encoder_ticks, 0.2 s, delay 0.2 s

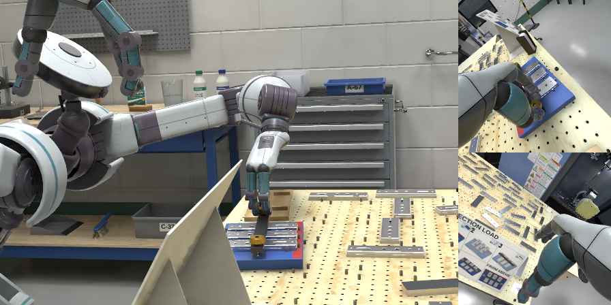R joints 32 116 32 52 112 -92 -22, 562 -809 444, 0 0 -100, 100 0 0, 119, tips 21 -14 152, 30 130 154, 6 130 155. L joints 135 41 -86 111 113 -62 -24, 636 -21 71, 1 -1 -100, 4 100 -1, 17, tips 26 -40 152, 35 -78 154, 7 -76 154. Torso joints 273. Camera 944 -1650 521, -22 96 -19, 97 22 -6
2412,3365,2414,2636,3327,996,1796,119,21,-14,152,30,130,154,6,130,155,3580,2512,1070,3310,3337,1345,1770,17,26,-40,152,35,-78,154,7,-76,154,273

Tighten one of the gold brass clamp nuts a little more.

2419,3363,2413,2641,3324,994,1799,119,21,-14,152,30,130,154,6,130,155,3548,2468,1108,3243,3440,1226,1533,0,15,-70,139,32,-62,149,8,-64,148,272
